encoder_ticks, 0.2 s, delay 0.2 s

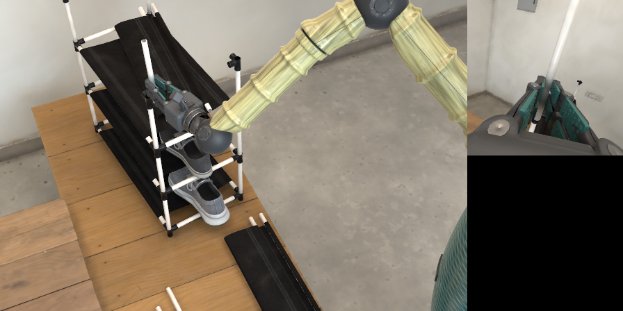R joints 133 11 28 98 37 73 -46, 974 -177 704, 89 -45 -1, -45 -89 1, 13. Torso joints 592. Camera 288 923 1872, 26 -61 -75, -93 -37 -2
3560,2170,2370,3159,2468,2882,1520,13,592

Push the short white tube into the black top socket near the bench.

3548,2172,2362,3133,2456,2869,1521,0,592
